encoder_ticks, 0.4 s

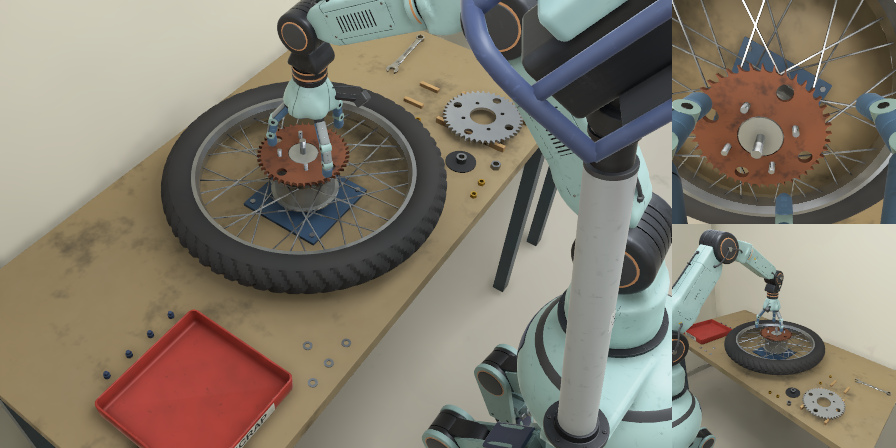R joints -7 23 86 -2 60 -84, 515 65 183, 0 0 -100, -4 100 0, 133, tips 0 -75 147, 64 38 146, -64 37 147. Torso joints 194. Base. Camera -168 777 1083, 44 -49 -75, -76 -66 -1
1966,2305,3031,2029,2736,1089,133,0,-75,147,64,38,146,-64,37,147,194,0,0,2048

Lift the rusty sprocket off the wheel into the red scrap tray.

2020,2363,2941,2035,2764,997,133,0,-74,146,65,38,146,-65,37,146,194,0,0,2048
